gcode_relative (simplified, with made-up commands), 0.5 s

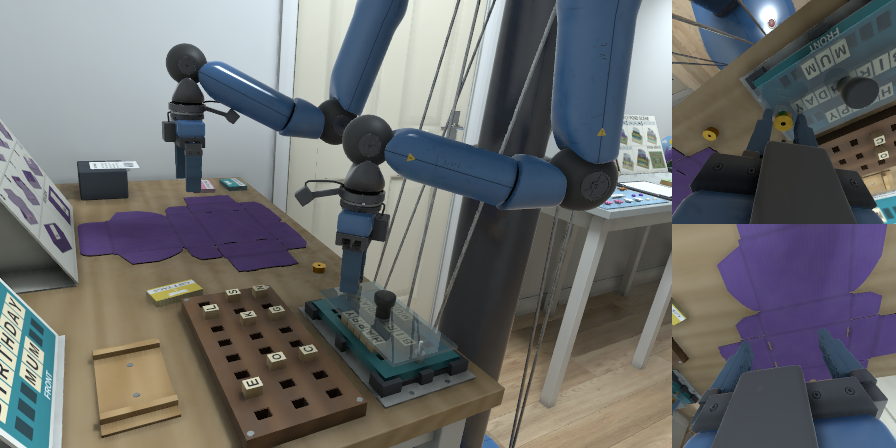R 475 -283 111, 0 0 -100, 0 -100 0, 94. L 296 100 39, 0 0 -100, 66 75 0, 33. Base. Camera 663 676 369, -47 -82 -33, -88 46 9

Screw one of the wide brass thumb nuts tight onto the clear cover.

T2 G91 G1 X0.0 Y0.0 Z0.0 A-0.1 B0.0 C0.2 S2.7
